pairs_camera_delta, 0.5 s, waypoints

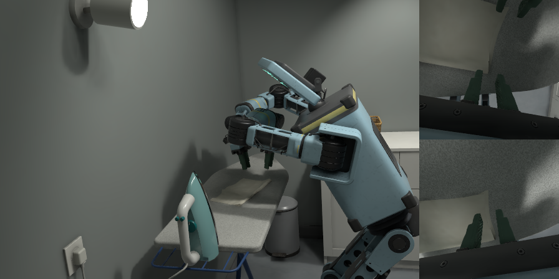R 169 123 2107, 26 96 11, 53 -24 82, 24. L 262 113 2031, -7 94 34, 53 -25 81, 24. Camera 1552, -9 -97 -22

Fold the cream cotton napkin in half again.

R: position x=+0 y=+8 z=+0 rotation rx=-0.5 ry=+0.0 rz=+0.1 grip=+10 | L: position x=+0 y=+12 z=+3 rotation rx=-0.5 ry=+0.0 rz=+0.1 grip=+10
